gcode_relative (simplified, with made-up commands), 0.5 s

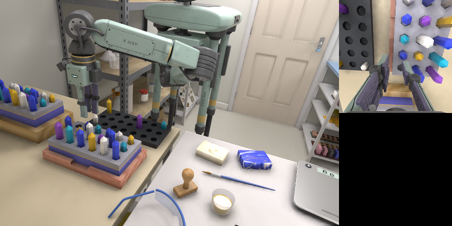R 709 -70 1025, 0 0 -100, 99 12 0, 25. Base. Camera 1185 398 1370, -82 -34 -47, -42 90 9

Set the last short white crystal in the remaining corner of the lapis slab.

G91 G1 X-78.6 Y-49.0 Z-39.2 A0.0 B-0.1 C15.8 S25.1
